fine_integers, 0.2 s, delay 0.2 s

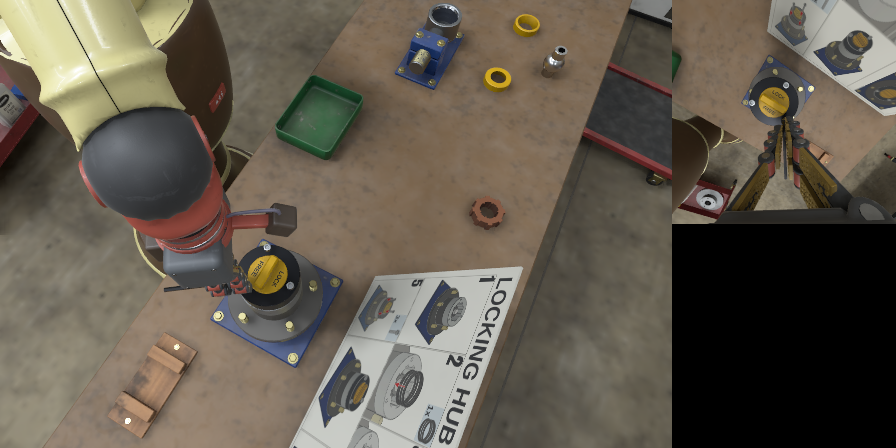R 455 -378 183, 0 -1 -100, 47 -88 1, 4. Camera 629 -487 726, -13 38 -91, 94 35 1
45492,-37796,18327,30410,7592,0,404

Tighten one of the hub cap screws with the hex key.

45478,-37404,18481,31272,-2529,53,0
